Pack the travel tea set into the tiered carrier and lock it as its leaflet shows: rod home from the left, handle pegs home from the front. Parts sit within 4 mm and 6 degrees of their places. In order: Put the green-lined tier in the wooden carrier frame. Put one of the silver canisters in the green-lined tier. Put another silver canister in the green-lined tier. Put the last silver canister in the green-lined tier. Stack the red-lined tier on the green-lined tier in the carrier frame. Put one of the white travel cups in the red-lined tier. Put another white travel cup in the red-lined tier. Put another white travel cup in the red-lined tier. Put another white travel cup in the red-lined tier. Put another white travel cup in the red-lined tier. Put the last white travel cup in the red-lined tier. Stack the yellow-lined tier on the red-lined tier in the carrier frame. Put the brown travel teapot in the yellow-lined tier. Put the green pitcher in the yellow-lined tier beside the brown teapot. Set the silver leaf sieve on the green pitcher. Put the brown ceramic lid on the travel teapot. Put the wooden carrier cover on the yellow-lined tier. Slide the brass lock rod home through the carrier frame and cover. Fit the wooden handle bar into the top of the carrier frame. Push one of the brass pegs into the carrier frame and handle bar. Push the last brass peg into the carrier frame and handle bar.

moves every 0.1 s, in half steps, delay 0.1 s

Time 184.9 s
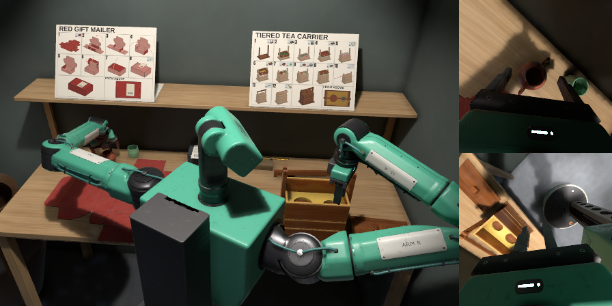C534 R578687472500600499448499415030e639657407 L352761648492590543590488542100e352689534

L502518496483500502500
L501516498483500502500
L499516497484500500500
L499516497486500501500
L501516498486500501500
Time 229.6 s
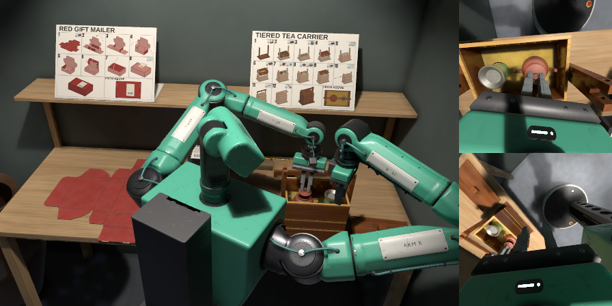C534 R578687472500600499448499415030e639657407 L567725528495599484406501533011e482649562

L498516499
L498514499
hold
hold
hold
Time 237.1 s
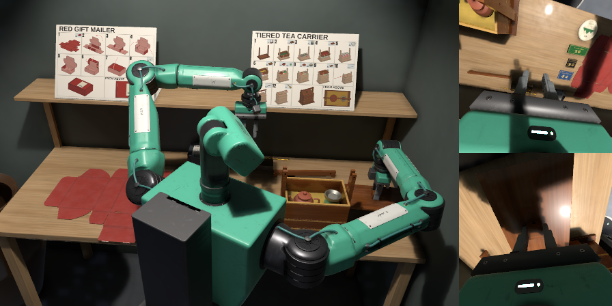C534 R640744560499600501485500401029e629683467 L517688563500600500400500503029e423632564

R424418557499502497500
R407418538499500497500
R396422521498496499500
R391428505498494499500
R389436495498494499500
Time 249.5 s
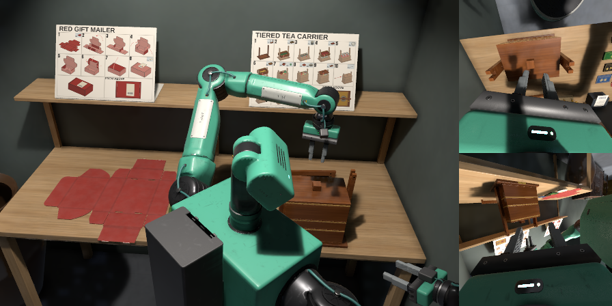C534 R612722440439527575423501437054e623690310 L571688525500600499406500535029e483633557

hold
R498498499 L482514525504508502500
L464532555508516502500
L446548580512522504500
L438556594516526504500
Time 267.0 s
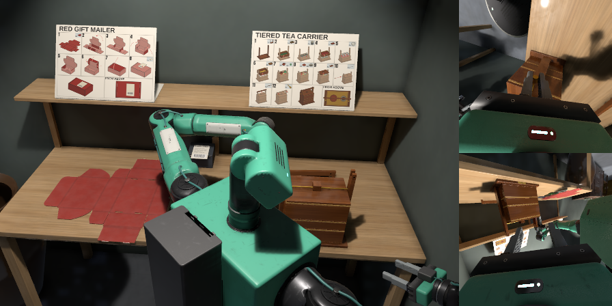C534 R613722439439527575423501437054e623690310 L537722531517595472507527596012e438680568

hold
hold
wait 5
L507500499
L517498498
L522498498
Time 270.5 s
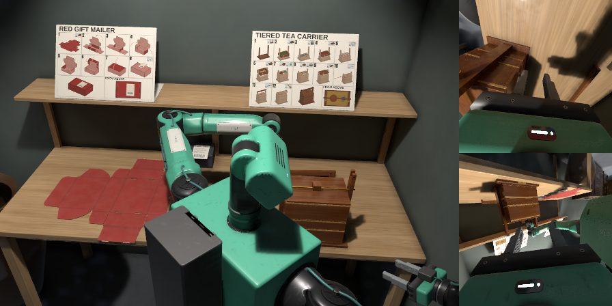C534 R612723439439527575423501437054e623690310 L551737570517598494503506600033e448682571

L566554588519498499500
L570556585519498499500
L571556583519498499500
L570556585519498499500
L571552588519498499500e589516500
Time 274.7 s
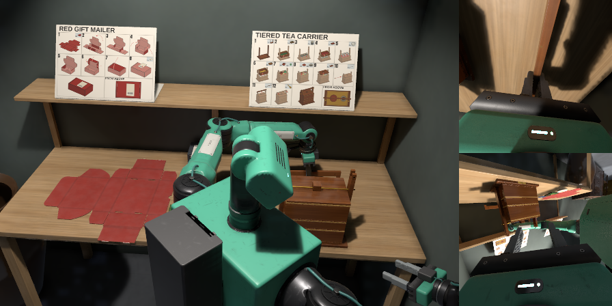C534 R613723439439527575423501437054e623691310 L585752587516599500503499600011e484687573

L488432403499502502500
L488414416
L490404426497502501500
L489398431
L490396434498502499500
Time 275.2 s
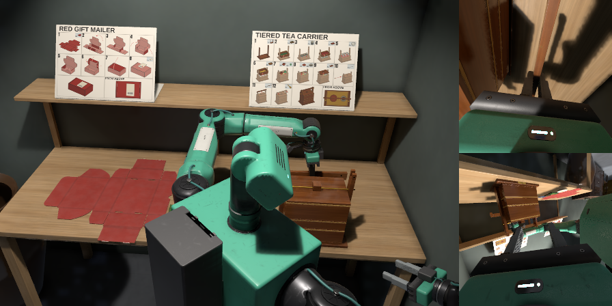C534 R613722439439527575423501437054e623691310 L582733566515599500504500600011e480678573

L490396434
L490396434499504502500e514450491
L490394434e515446490
L490394434e516448488
L489404433e518454487
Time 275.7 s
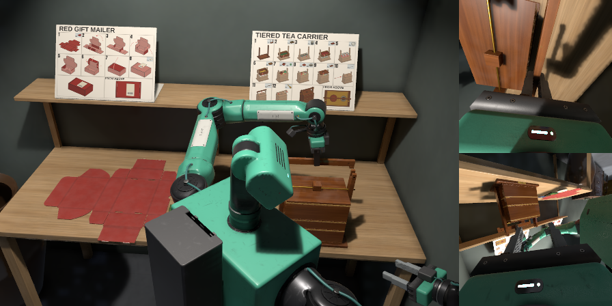C534 R613723439439527575423501437054e623690310 L579705549515599499506500600011e482665571

L490430426498502499500e520464488
L491462420
L491494432
L494512452
L495514475
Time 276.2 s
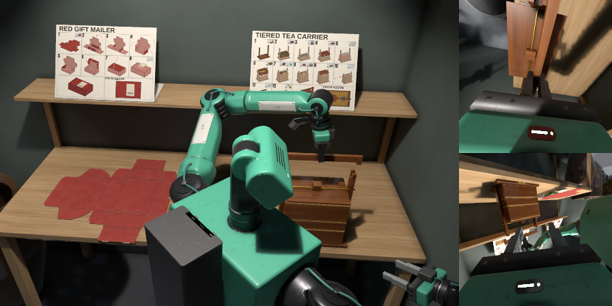C534 R613723439439527575423501437054e623690310 L577694529515599499507500600011e486659568

hold
L496500498500500500500
hold
hold
hold
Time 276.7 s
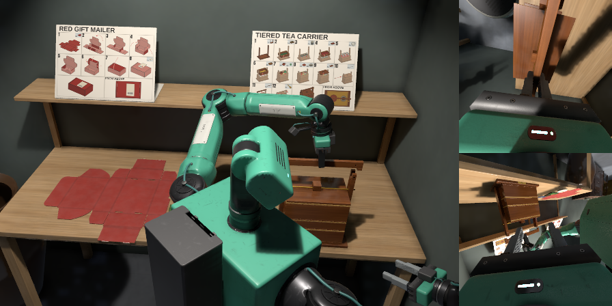C534 R613723439439527575423501437054e623690310 L577695528515599499507500600011e487659568

hold
hold
hold
L497498501
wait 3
L496502500504500500500
L495506502510502498500
L496508503510502498500
L496510503510500498500
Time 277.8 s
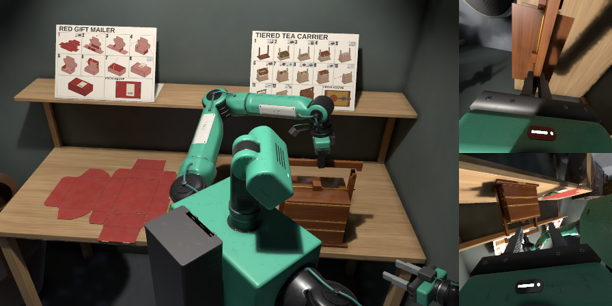C534 R613723439439527575423501437054e623690310 L577697528515599504508495600011e487659568

L497512501510500498500
L498512499507500499500
L498506499504500500500
hold
hold
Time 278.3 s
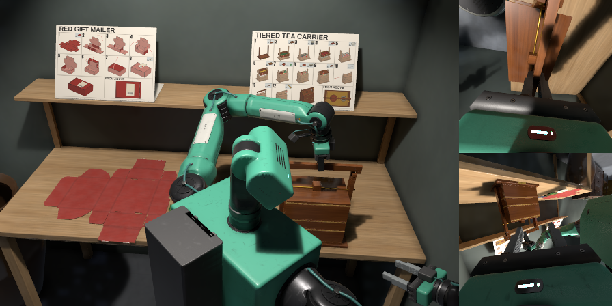C534 R613723439439527575423501437054e623690310 L577699528516598509507490599011e488659568

hold
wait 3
L496504500
L496508500498500499500
L496508498
L497506496496500500500
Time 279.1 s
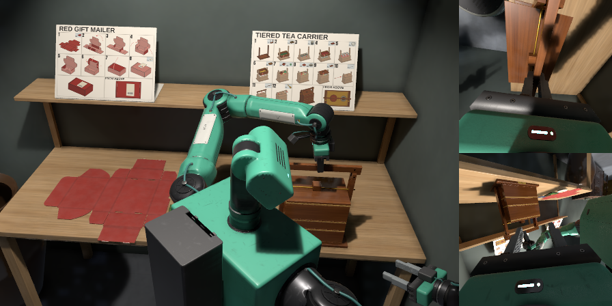C534 R613722439439527575423501437054e623690310 L577701528516598508507491599011e487660568

L498504499493500501500
L498502499493500501500
L497502501493500501500
L497504501491500500500
L497506501491500500500
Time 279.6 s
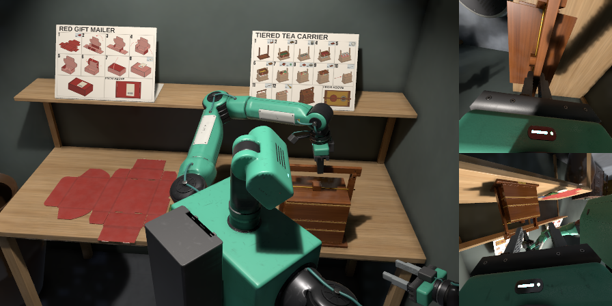C534 R613723439439527575423501437054e623690310 L577702528515599501507498600011e486662569

L496506500494500499500
L497504501
hold
hold
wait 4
L496504498499500502500
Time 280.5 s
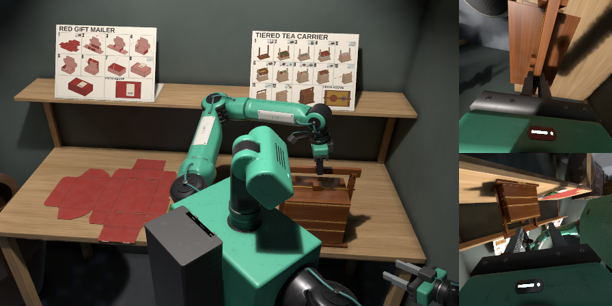C534 R613723439439527575423501437054e623690310 L577703528516599499507500600011e486663570

L496508498
L496512498
L497514501
hold
L496502498
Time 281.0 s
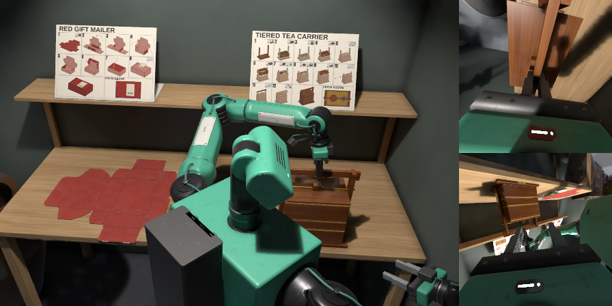C534 R613722439439527575423501437054e623690310 L577706528515599498507500600011e486665570

hold
hold
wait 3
L497500501500500500522
hold
hold
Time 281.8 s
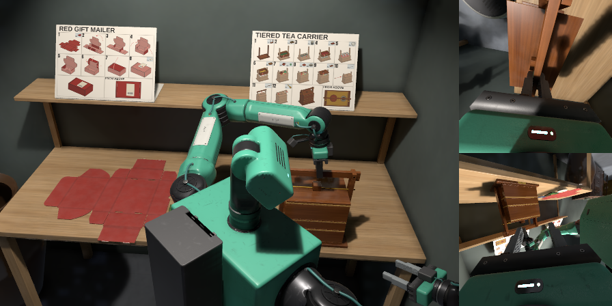C534 R613723439439527575423501437054e623690310 L577706528515599499507500600031e486665570

hold
L497482501
L495452504499502502500e501476494
L485448528501508507500
L469474567504518514500
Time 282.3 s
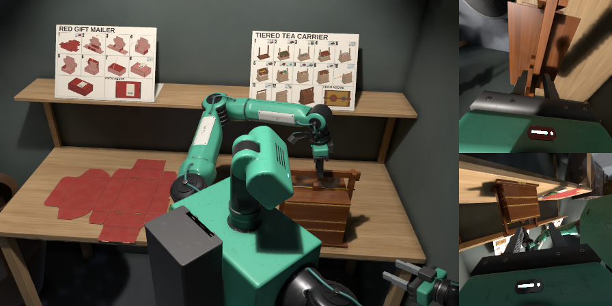C534 R613723439439527575423501437054e623690310 L576699531512599498510500600033e485661569

L454510598506524519500
L446540609506528523500
L442558605506528523500e463524510
L439566601508526523500
L434566601511526522500
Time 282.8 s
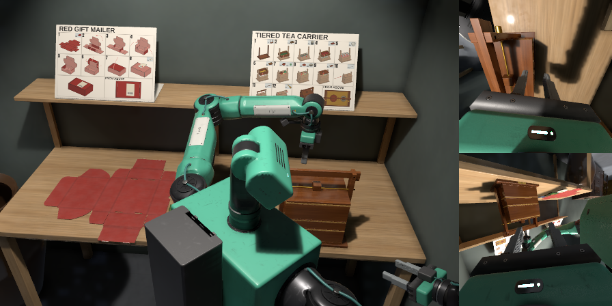C534 R613722439439527575423501437054e623690310 L563710558493600503534499594033e475667572

L433568600511528522500
L435568599512528520500
L435570599515526519500
L434566601518526521500
L434564601520526522500e472518501
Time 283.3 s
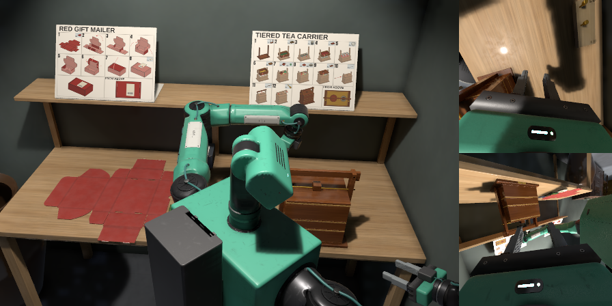C534 R613722439439527575423501437054e623690310 L547727582478596516554498584033e465675573

L435562604522526523500e475514500
L435558604524524522500e479516500
L433552607525522525500e484518500
L433546607523518524500e487514500
L437540609522516523500
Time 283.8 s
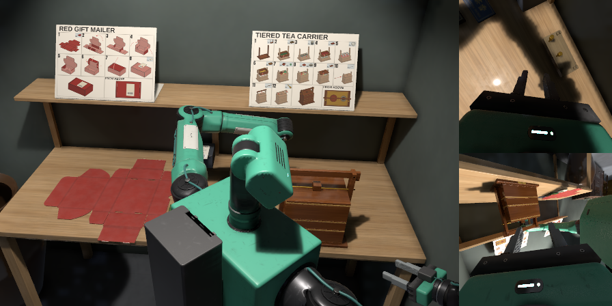C534 R613723439439527575423501437054e623690310 L528744613462582543573497569033e459679573

L440536611518512521500
L449528600514510517500
L462520575510508510500
L478510545508504506500
L493502517
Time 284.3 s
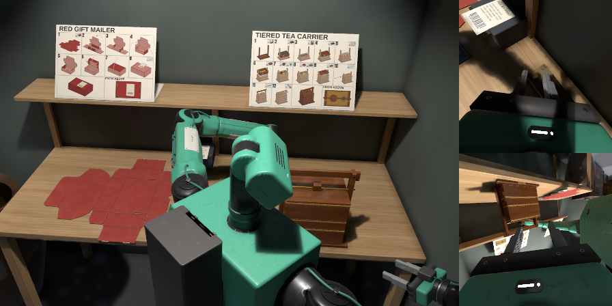C534 R613722439439527575423501437054e623690310 L516751636456572554578501563033e458682573

hold
L501496498
hold
hold
hold
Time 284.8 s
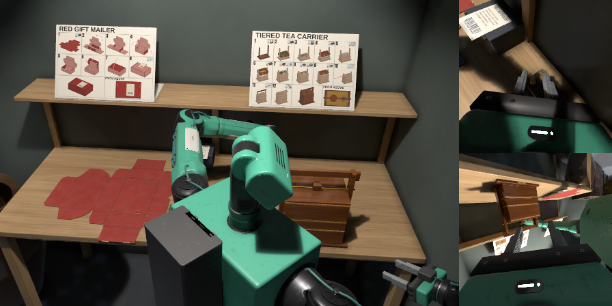C534 R613722439439527575423501437054e623690310 L516751637455571555578501563033e458683573

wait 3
L501498498
hold
L501498498
hold
hold
L496518495501500498500
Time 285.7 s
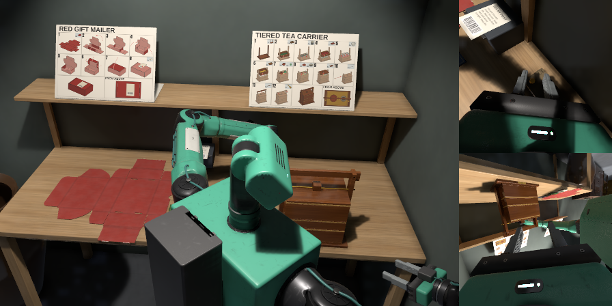C534 R613722439439527575423501437054e623690310 L516751637455571555578501563033e459683573

L494536494502500496500
L495540497
L498534499
L499520497
hold
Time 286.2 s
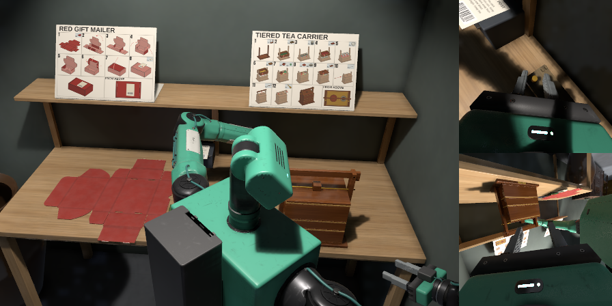C534 R613722439439527575423501437054e623690310 L516760636456571555578499563033e459686573

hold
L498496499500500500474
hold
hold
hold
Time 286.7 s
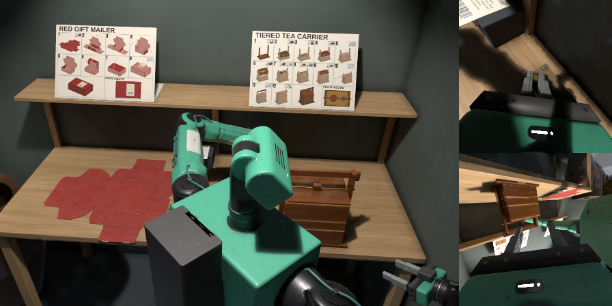C534 R613722439439527575423501437054e623690310 L516760636456571555578499563012e459686573

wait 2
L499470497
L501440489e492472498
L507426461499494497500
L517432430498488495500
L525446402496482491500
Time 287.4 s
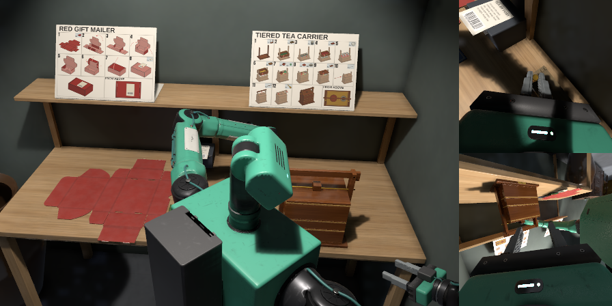C534 R612722439439527575423501437054e623691310 L518747628456572553575498566013e456680573

L532458385490476488500
L539458380485468485500
L545452383478462481500e533480502
L553444385474454477500e535454498
L554438391474450472500e532442495
